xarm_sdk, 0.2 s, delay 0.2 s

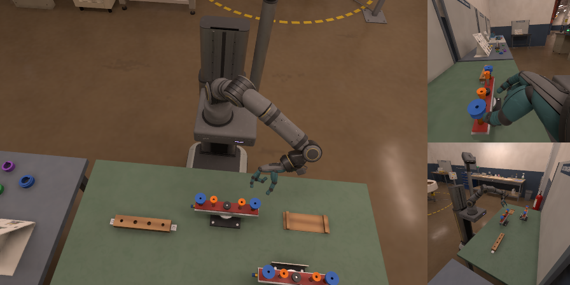R 478 191 189, 70 -26 -67, -32 -95 3, 30, tips 12 10 104, 13 69 105, 5 36 61. Base. Camera 900 58 1109, -54 -5 -84, -11 99 1
arm.set_servo_cartesian([478.1, 190.6, 188.8, 177.6, -47.9, -17.1])
arm.set_gripper_position(320)
arm.move_thumb(12.3, 9.9, 104.4)
arm.move_index(12.7, 69.3, 105.0)
arm.move_middle(5.2, 36.4, 60.5)
base.move(0.0, 0.0, 0.0)

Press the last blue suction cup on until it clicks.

arm.set_servo_cartesian([415.0, 190.5, 225.8, 177.4, -47.8, -17.2])
arm.set_gripper_position(430)
arm.move_thumb(12.8, 2.6, 104.4)
arm.move_index(12.7, 75.8, 105.1)
arm.move_middle(5.2, 36.4, 62.3)
base.move(-0.1, 0.0, 0.0)
